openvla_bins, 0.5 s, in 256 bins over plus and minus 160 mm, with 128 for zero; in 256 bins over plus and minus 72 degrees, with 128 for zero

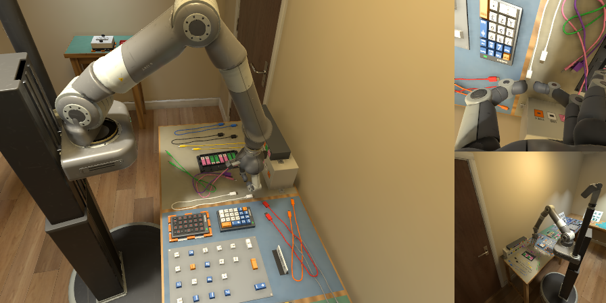R 79 125 1070, -7 73 68, -41 -64 65, 10, tips 0 -17 158, 30 122 160, 0 16 160, -30 123 159. Base. Camera 1716, 7 -73 -68

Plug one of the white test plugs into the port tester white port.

126 141 141 128 128 128 16 128 128 128 128 128 128 128 128 128 128 128 128 128 128 128
